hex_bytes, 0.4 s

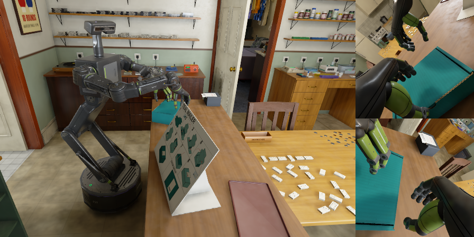R 27 531 1253, -3 100 -2, 62 3 78, 41, tips 15 19 124, 21 75 125, 4 75 125, -13 76 121, -28 78 109. L -85 540 1367, 19 98 -9, -88 20 44, 75, tips 15 -2 124, 21 -91 125, 4 -94 125, -13 -91 121, -28 -93 108. Base. Camera 1538, 1 44 90, 100 -3 0

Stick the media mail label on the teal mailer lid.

8008008008008008009198008008008008008008008008008008008008008008008007F57EA8008008004088008217F98007F67FE80082480080080080080080D804800800800
